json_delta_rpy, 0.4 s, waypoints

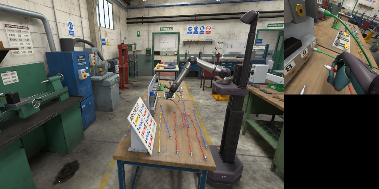R 645 -116 65, 35 -1 -94, -4 -100 0, 0, tips 18 36 106, 18 58 107, 6 45 62, -10 43 55, -22 42 51. Base. Camera 645 1697 709, 16 -94 -31, -99 -16 -2

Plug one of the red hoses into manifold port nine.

{"arm": {"position": {"x": 53.8, "y": -5.6, "z": -14.8}, "rotation": {"roll": -0.1, "pitch": -0.5, "yaw": 1.3}, "thumb": {"thumb_x": 2.2, "thumb_y": 19.6, "thumb_z": -12.0}, "index": {"index_x": 4.0, "index_y": -17.5, "index_z": -11.4}, "middle": {"middle_x": 0.0, "middle_y": 0.0, "middle_z": -0.2}, "ring": {"ring_x": -0.3, "ring_y": 0.5, "ring_z": 0.3}, "little": {"little_x": 0.3, "little_y": 0.0, "little_z": 0.2}}, "base": {"forward": -0.2, "left": 0.1, "turn_left": 0.0}}
